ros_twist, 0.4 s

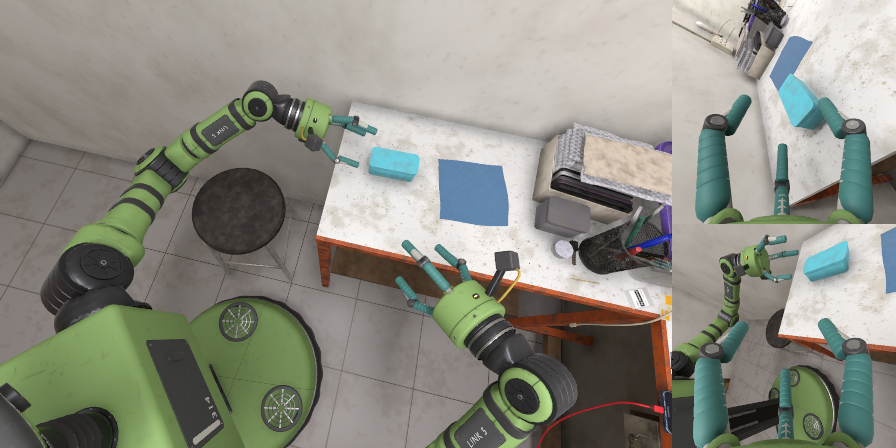R 526 -21 168, 3 89 -45, 97 -13 -19, 86. L 613 248 88, 68 -67 -31, -72 -52 -46, 83. Camera 341 -47 679, 19 27 -94, 85 -53 2

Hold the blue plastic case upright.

right_twist: {linear: {x: 0.012, y: 0.023, z: -0.010}, angular: {x: -0.02, y: 0.05, z: 0.02}}
right_gripper: {position: 0.086}
left_twist: {linear: {x: 0.006, y: -0.006, z: -0.007}, angular: {x: 0.00, y: 0.00, z: 0.00}}
left_gripper: {position: 0.083}
